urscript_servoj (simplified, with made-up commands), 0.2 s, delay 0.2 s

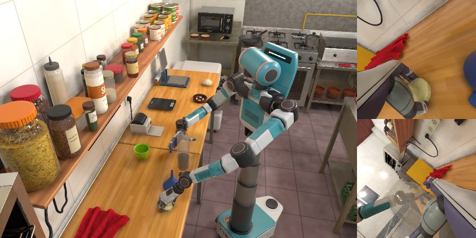R joints -10 39 -6 102 132 -42 -8, 421 -171 199, 0 100 0, 100 0 2, 93, tips 15 -37 105, 21 131 99, 4 132 103, -12 132 100, -32 124 77. L joints 70 8 -111 43 -110 25 -145, 668 23 16, -1 0 -100, -93 36 0, 53, tips 16 -14 122, 21 -82 123, 4 -83 123, -12 -75 120, -28 -77 107. Torso joints 600. Camera 1204 977 1347, -45 -69 -57, -84 54 0
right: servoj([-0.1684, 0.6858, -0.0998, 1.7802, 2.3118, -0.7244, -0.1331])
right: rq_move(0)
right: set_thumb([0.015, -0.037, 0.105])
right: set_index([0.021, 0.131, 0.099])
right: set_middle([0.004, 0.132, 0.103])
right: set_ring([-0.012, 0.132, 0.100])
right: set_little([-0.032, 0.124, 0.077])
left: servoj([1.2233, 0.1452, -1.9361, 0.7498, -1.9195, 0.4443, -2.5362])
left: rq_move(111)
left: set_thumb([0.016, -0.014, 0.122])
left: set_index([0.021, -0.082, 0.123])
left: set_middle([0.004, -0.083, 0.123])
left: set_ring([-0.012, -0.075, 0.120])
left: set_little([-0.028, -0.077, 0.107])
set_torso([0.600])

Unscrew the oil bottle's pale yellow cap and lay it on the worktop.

right: servoj([-0.1777, 0.7033, -0.0475, 1.7373, 2.3441, -0.7917, -0.1434])
right: set_index([0.021, 0.130, 0.099])
right: set_ring([-0.012, 0.133, 0.099])
left: servoj([1.2207, 0.1448, -1.9344, 0.7429, -1.9140, 0.4414, -2.5440])
left: rq_move(101)
left: set_thumb([0.016, -0.012, 0.123])
left: set_index([0.021, -0.084, 0.123])
left: set_middle([0.004, -0.085, 0.123])
left: set_ring([-0.012, -0.076, 0.120])
left: set_little([-0.028, -0.079, 0.107])
